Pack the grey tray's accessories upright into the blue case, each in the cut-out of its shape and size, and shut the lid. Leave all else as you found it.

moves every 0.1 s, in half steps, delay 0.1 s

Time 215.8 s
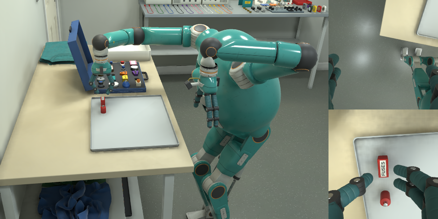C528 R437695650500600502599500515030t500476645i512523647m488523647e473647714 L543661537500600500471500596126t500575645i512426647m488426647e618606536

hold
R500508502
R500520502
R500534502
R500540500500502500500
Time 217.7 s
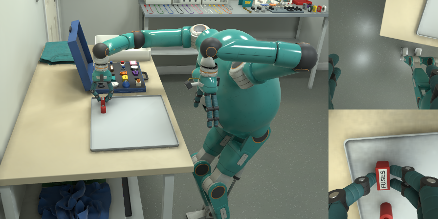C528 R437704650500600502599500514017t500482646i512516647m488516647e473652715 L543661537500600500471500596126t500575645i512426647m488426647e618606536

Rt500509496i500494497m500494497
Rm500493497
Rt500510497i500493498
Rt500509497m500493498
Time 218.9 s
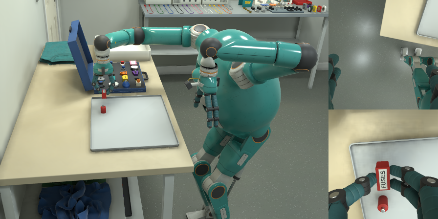C528 R440692655499600501599501514015t500483646i512516647m488516647e474645724 L543661537500600500471500596126t500575645i512426647m488426647e618606536

R557468600
R559482606502500498500
R561492606
R561498606502498498500
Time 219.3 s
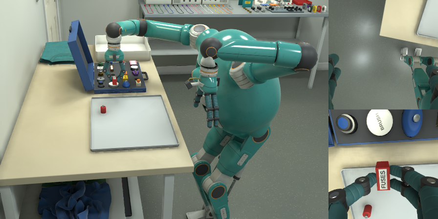C528 R452686677499600502599501515015t500483646i512516647m488516647e481641748 L543661537500600500471500596126t500575645i512426647m488426647e618606536

R561502606
R559504606
R559510604
R554520595502500500500
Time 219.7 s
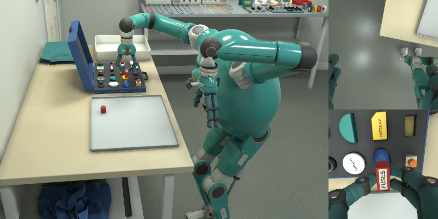C528 R464686697499600502599501516015t500483646i512516647m488516647e492638765 L543661537500600500471500596126t500575645i512426647m488426647e618606536

R543532575
R530540554
R516538531
R507530514
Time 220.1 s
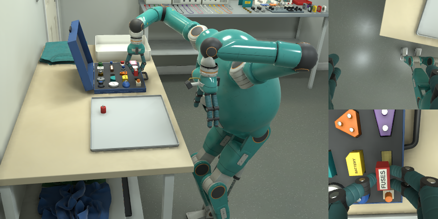C528 R474694715499600503599500516015t500483646i512516647m488516647e510630779 L543661537500600500471500596126t500575645i512426647m488426647e618606536

R502516504
hold
hold
R500502498
R498504498
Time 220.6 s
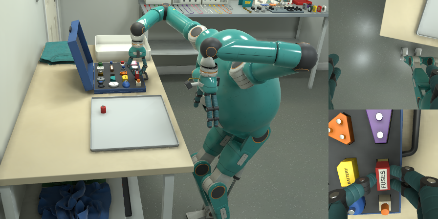C528 R474697716499600503599500516015t500483646i512516647m488516647e510630780 L543661537500600500471500596126t500575645i512426647m488426647e618606536

R498508500
R500508500498500500500
R500510500
R500510500
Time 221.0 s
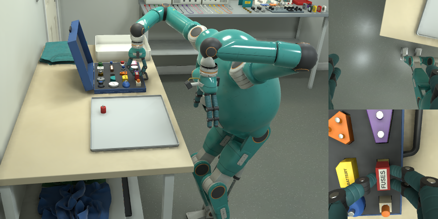C528 R474698715499600502599500516015t500483646i512516647m488516647e510631780 L543661537500600500471500596126t500575645i512426647m488426647e618606536

R500510500
R500510500
R500510500
R500510500
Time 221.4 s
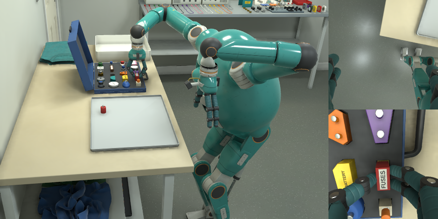C528 R474700715499600502599500516015t500483646i512516647m488516647e510631780 L543661537500600500471500596126t500575645i512426647m488426647e618606536

R500510500
R500510500
R500510500
hold
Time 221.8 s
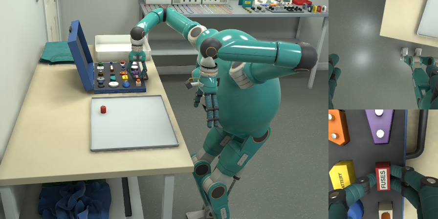C528 R474703715499600502599500516015t500483646i512516647m488516647e509632780 L543661537500600500471500596126t500575645i512426647m488426647e618606536

hold
Rt500507497i500495498m500495498
Rt500502499i500498499m500498499
Rt500499500i500501500m500501500
R500500500t500498500i500502500m500502500
Rt500497500i500504500m500504500
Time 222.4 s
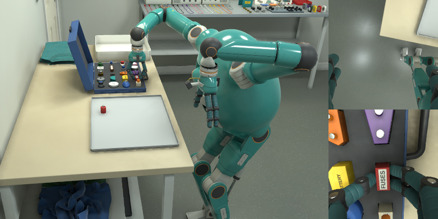C528 R474703715499600502599500516018t500481646i512517647m488517647e509632780 L543661537500600500471500596126t500575645i512426647m488426647e618606536

Rt500496500i500505500m500505500
Rt500494500i500506500m500506500
hold
Ri500503500
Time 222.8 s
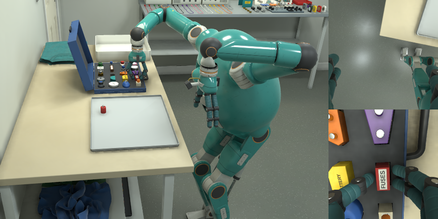C528 R474703715499600502599500516030t500476646i512523647m488523647e509632780 L543661537500600500471500596126t500575645i512426647m488426647e618606536

hold
R500498500
R500484498
R497466492
R486454465e471504480
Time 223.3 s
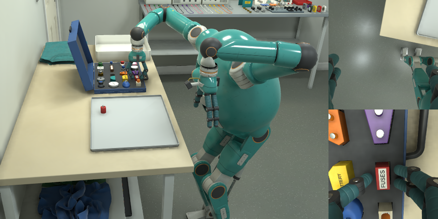C528 R474702715499600502599500516032t500475646i512524647m488524647e509632779 L543661537500600500471500596126t500575645i512426647m488426647e618606536

R473450434500498498500
R461464402500496498500
R454482383500496500500
R452494375500496500500
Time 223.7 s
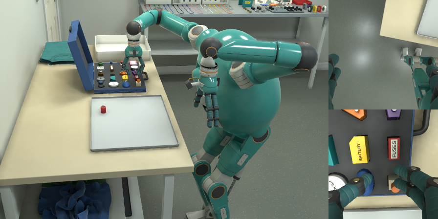C528 R468692699500600502598500517032t500475646i512524647m488524647e492640765 L543661537500600500471500596126t500575645i512426647m488426647e618606536

R452498375500494500500
R452502377500494500500
R452502377500496502500
R450502375498496502500
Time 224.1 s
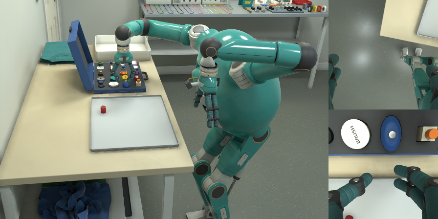C528 R459691675500600502598499521032t500475646i512524647m488524647e480645745 L543661537500600500471500596126t500575645i512426647m488426647e618606536

R450500375498494502500
R452500377
R452502381500496502500
R457504395498496502500
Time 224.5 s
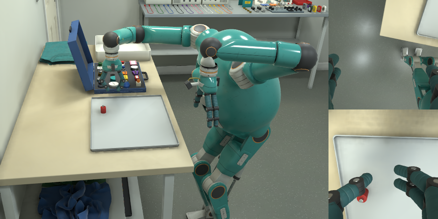C528 R447691645500600502597499524032t500475646i512524647m488524647e473646709 L543661537500600500471500596126t500575645i512426647m488426647e618606536

R466508414
R476514445
R486518471
R491514491
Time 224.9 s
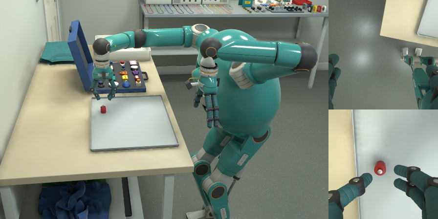C528 R441693630500600502597499526032t500475646i512524647m488524647e475645695 L543661537500600500471500596126t500575645i512426647m488426647e618606536

hold
hold
hold
R500510500
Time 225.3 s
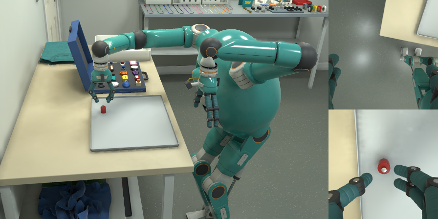C528 R440695629499600502597500526032t500475646i512524647m488524647e475645694 L543661537500600500471500596126t500575645i512426647m488426647e618606536

R500522500
R500536500
R500542500
R500534500
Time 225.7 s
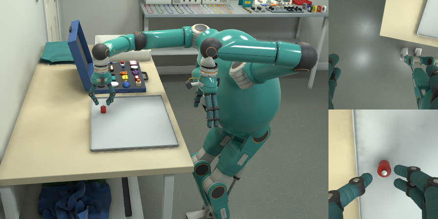C528 R440700629499600502597500526032t500475646i512524647m488524647e475649694 L543661537500600500471500596126t500575645i512426647m488426647e618606536

R500522500
R500510500
hold
hold
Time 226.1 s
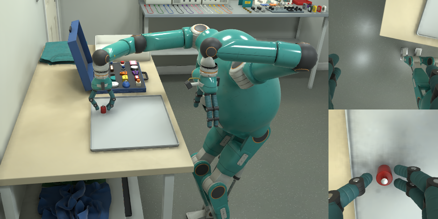C528 R440704629499600502597500526032t500475646i512524647m488524647e475651694 L543661537500600500471500596126t500575645i512426647m488426647e618606536

R500500500t500505500i500495500m500496500
Rm500495500
Rt500505500i500495500m500495500
Rt500505500i500494500m500495500
Rt500505500i500495500m500495500
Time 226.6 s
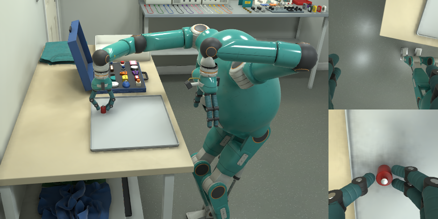C528 R440704629499600502597500526023t500479646i512520647m488520647e475651694 L543661537500600500471500596126t500575645i512426647m488426647e618606536

Rt500505500i500494500m500495500
Rt500502499i500498499m500499499
Rt500505498i500496498m500497499
Rt500508497i500494498m500495498
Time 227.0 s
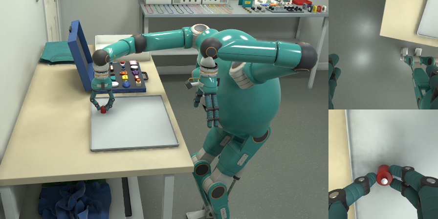C528 R440704629499600502597500526018t500482646i512517647m488517647e475651694 L543661537500600500471500596126t500575645i512426647m488426647e618606536

hold
Ri500494498
hold
hold
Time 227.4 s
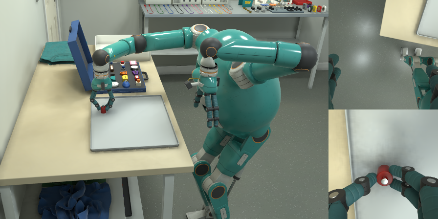C528 R440704629499600502597500526016t500483646i512517647m488517647e475651694 L543661537500600500471500596126t500575645i512426647m488426647e618606536

R500484500
R500464506
R500440528
R500428556
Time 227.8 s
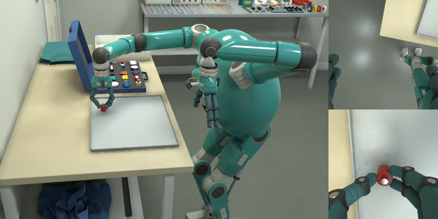C528 R440699630499600501597501526016t500483646i512516647m488517647e475647697 L543661537500600500471500596126t500575645i512426647m488426647e618606536

R498436588500502500500
R498454614500504498500
R499474628
R501486632502504498500
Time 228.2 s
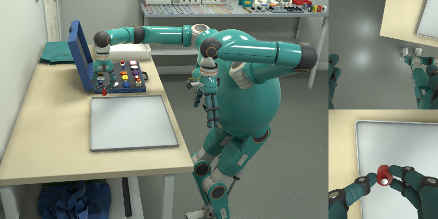C528 R440688647499600501597501524016t500483646i512516647m488516647e473643712 L543661537500600500471500596126t500575645i512426647m488426647e618606536

R501496632502504498500
R499498632500504498500
R499500632500504498500
R499500632500504498500
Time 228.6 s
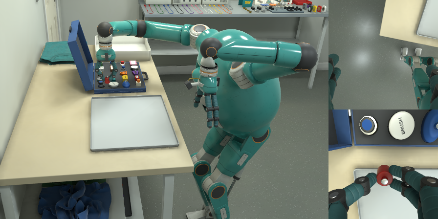C528 R440686675500600501598500521016t500483646i512516647m488516647e477643738 L543661537500600500471500596126t500575645i512426647m488426647e618606536

R499500632500504498500
R499500632500504500500
R499508630502504500500
R498518622502504498500e557476566
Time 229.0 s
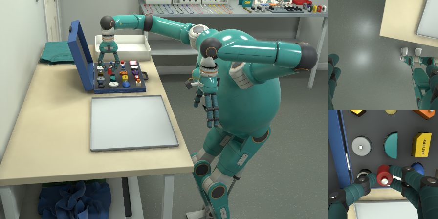C528 R440686707500600501598499518016t500483646i512516647m488516647e491639764 L543661537500600500471500596126t500575645i512426647m488426647e618606536

R499530602500504498500e550482553
R499540578
R501542544
R499532518
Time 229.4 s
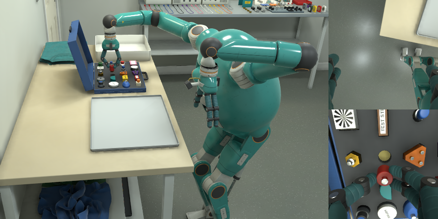C528 R440694727502600501599498516016t500483646i512516647m488516647e499637772 L543661537500600500471500596126t500575645i512426647m488426647e618606536

R500518504
R500506502
R500500500
hold
hold
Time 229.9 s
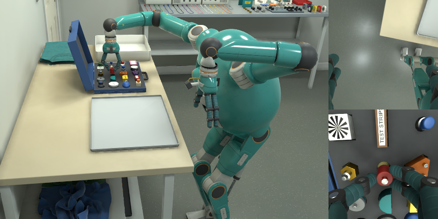C528 R440697729502600501599498516016t500483646i512516647m488516647e499638772 L543661537500600500471500596126t500575645i512426647m488426647e618606536

R500504500
R500508500
R500510500498500500500
R500508500
R500508502
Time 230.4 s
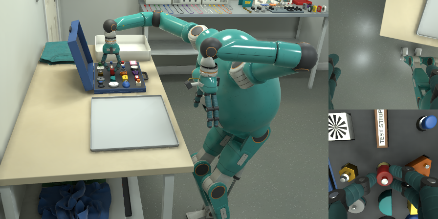C528 R440699729502600500599498516016t500483646i512516647m488516647e499638773 L543661537500600500471500596126t500575645i512426647m488426647e618606536

R500510500
R500510500
R500510500
R500510500
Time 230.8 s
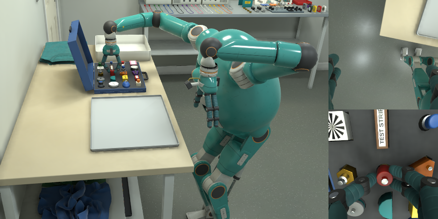C528 R440700729502600500599498516016t500483646i512516647m488516647e499639773 L543661537500600500471500596126t500575645i512426647m488426647e618606536

R500510500
R500510500
R500510500
hold
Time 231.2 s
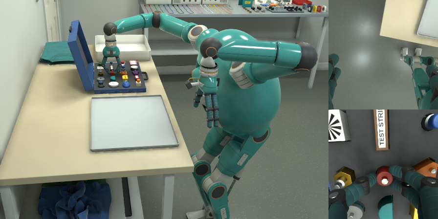C528 R440702729502600500599498516016t500483646i512516647m488516647e499640773 L543661537500600500471500596126t500575645i512426647m488426647e618606536

R500502500
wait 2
Rt500503499i500497499m500497499
Rt500499500i500499500m500499500
R500500500t500498500i500502500m500502500
Rt500497500i500503500m500503500
Rt500496500i500504500m500504500
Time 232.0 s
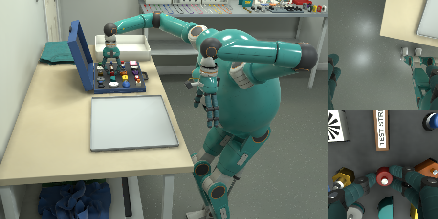C528 R440703729502600500599498516019t500481646i512518647m488518647e499640773 L543661537500600500471500596126t500575645i512426647m488426647e618606536

Rt500492500i500508500m500508500
Rt500490500i500508500
Rt500491500
Rt500496500i500502500
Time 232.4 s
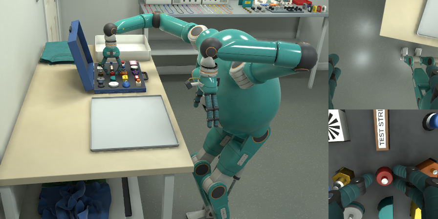C528 R440703729502600500599498516035t500473646i512525647m488525647e499640773 L543661537500600500471500596126t500575645i512426647m488426647e618606536

Rt500501500
R500494500
R500480500
R500456500
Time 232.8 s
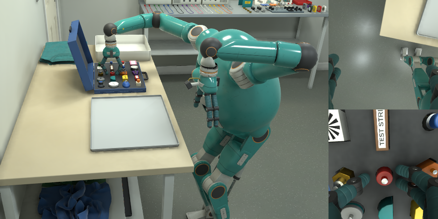C528 R440703729502600500599498516037t500472646i512526647m488526647e499640773 L543661537500600500471500596126t500575645i512426647m488426647e618606536

R500432500
R496410500498500502500
R490392497498500506500
R484384497499500514500
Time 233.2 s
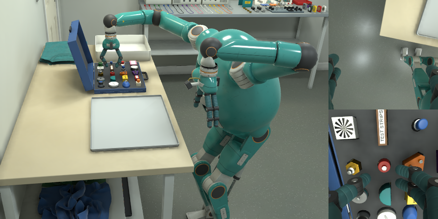C528 R439689729501600499599499516036t500472646i512526647m488526647e500636772 L543661537500600500471500596126t500575645i512426647m488426647e618606536

R478384495498500524500
R470386496498500530500
R466388494498500530500
R453392491496500532500
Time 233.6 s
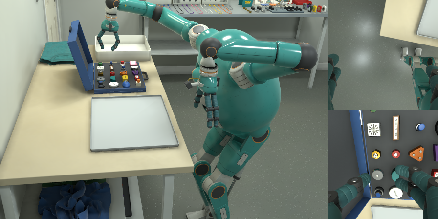C528 R434664728485599498598515516036t500472646i512526647m488526647e500630772 L543661537500600500471500596126t500575645i512426647m488426647e618606536

R441400488496500532500
R427418487496500530500
R413440486498500524500
R409466486499500518500
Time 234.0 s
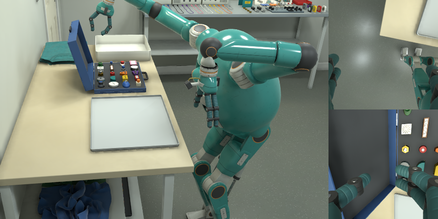C528 R419641725461592494591539515036t500472646i512526647m488526647e493626763 L543661537500600500471500596126t500575645i512426647m488426647e618606536

R417488488
R435500490
R457504493
R476504496
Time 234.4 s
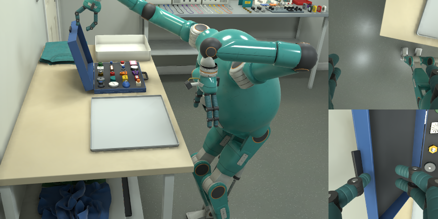C528 R404638723456590494589544515036t500472646i512526647m488526647e487625754 L543661537500600500471500596126t500575645i512426647m488426647e618606536

hold
R498502500
hold
hold
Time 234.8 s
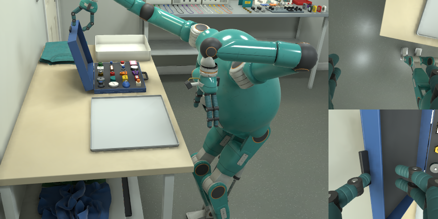C528 R401638722456590494588545515036t500472646i512526647m488526647e485625751 L543661537500600500471500596126t500575645i512426647m488426647e618606536

Rt500492500i500508500m500508500
Rt500485500i500515500m500515500
Rt500487500
hold
